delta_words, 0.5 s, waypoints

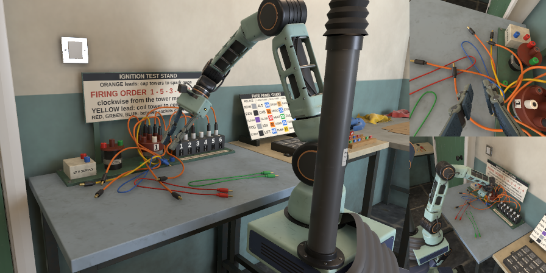R -112 266 1035, -51 82 -24, -78 -34 52, 24. Base. Camera 387, 0 23 97, 100 -2 0

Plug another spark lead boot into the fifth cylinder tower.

R right 25 down 56 near 24 tipnear 29 cw 4 tipright 1
